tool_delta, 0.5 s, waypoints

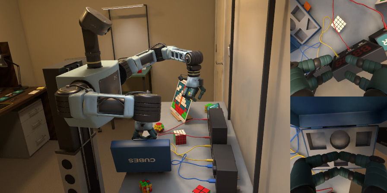R -44 589 1031, 0 100 0, -99 0 12, 0, tips 19 -6 109, 19 7 109, -19 6 109, -19 -6 109. L 215 436 1149, -1 100 -1, 69 1 72, 23, tips 19 19 109, 19 -20 109, -19 -19 109, -19 20 109. Base. Camera 701, -2 32 95, 100 8 0

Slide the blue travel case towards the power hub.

R503512538500500499500t500500500i500498498m500498499r500502499 L512516495499500504501t500500500i500500500m500500500r500500500 B500500500
